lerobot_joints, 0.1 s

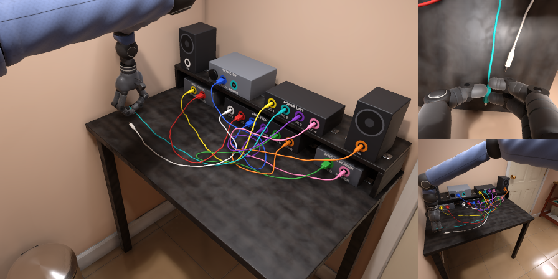R joints 95 53 -121 86 -60 6 -5, 800 -494 31, 3 5 -100, -63 78 2, 1, tips 0 -13 158, 15 10 159, -15 11 160. Torso joints 745. Base. Camera -411 -650 775, 80 -10 -60, -12 -99 1
{"j1.pos": 94.9, "j2.pos": 53.1, "j3.pos": -121.0, "j4.pos": 86.2, "j5.pos": -60.0, "j6.pos": 5.9, "j7.pos": -5.0, "grip.pos": 1, "thumb_x.pos": 0.0, "thumb_y.pos": -13.2, "thumb_z.pos": 158.0, "index_x.pos": 15.2, "index_y.pos": 9.6, "index_z.pos": 158.6, "middle_x.pos": -15.2, "middle_y.pos": 10.8, "middle_z.pos": 159.8, "t1.pos": 745.5, "forward.pos": 0.0, "left.pos": 0.0, "turn_left.pos": 0.0}

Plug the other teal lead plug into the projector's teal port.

{"j1.pos": 95.3, "j2.pos": 53.2, "j3.pos": -120.8, "j4.pos": 86.4, "j5.pos": -60.6, "j6.pos": 6.1, "j7.pos": -4.8, "grip.pos": 0, "thumb_x.pos": 0.0, "thumb_y.pos": 8.5, "thumb_z.pos": 142.5, "index_x.pos": 15.2, "index_y.pos": -7.4, "index_z.pos": 148.2, "middle_x.pos": -15.2, "middle_y.pos": -8.7, "middle_z.pos": 147.7, "t1.pos": 745.6, "forward.pos": 0.0, "left.pos": 0.0, "turn_left.pos": 0.0}
